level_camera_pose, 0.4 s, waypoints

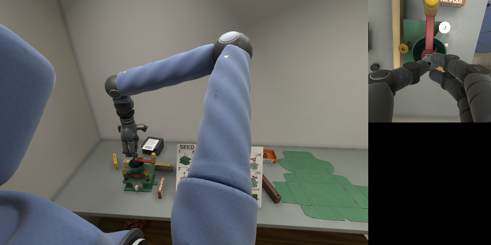R -255 570 667, 0 100 0, -7 0 -100, 0, tips 0 -13 175, 15 10 178, -15 10 177. Base. Camera 798, 0 51 86, 100 1 0
R436642417500600500493500400000t500500500i500500500m500500500 B500500500

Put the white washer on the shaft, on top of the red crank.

R436643417500600500493500400000t500535478i500471484m500473485
